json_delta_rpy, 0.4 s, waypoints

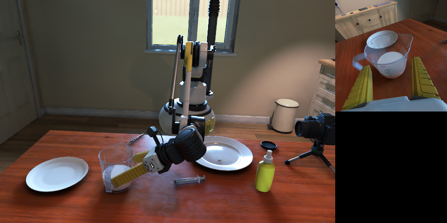R 322 -651 65, -74 -39 -56, -47 88 0, 111. Camera 898 -1001 545, -68 63 -37, 67 74 3

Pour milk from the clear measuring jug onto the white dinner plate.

{"arm": {"position": {"x": -22.9, "y": -12.0, "z": -16.5}, "rotation": {"roll": 0.0, "pitch": -0.1, "yaw": 0.1}}}
